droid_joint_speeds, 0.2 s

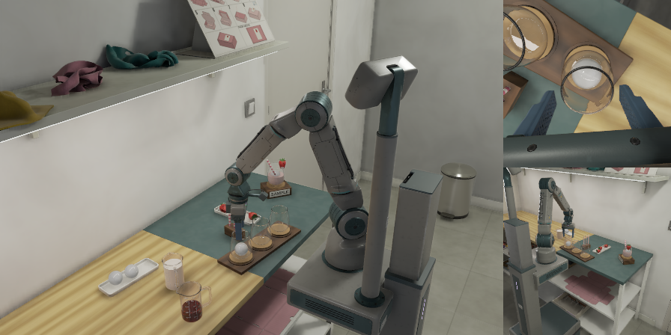R joints -39 14 -24 127 9 40 -21, 418 112 131, 0 0 -100, -49 87 0, 74. Torso joints 529. Base. Camera -399 1248 1015, 51 -76 -42, -84 -55 -2

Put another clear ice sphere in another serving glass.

[-0.07, -0.08, 0.00, -0.24, -0.09, 0.30, 0.16, 0.33, 0.000, 0.000, 0.000, 0.00]
